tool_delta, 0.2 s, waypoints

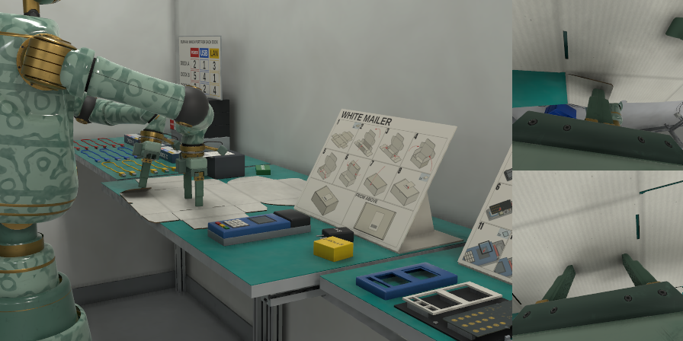R -175 435 1779, 0 100 0, 40 0 -92, 86. L -331 412 1867, -17 94 -28, 33 -21 -92, 0. Base. Camera 450, 0 20 98, 100 0 0

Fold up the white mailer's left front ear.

R501501511500500500500 L515486472510504494500
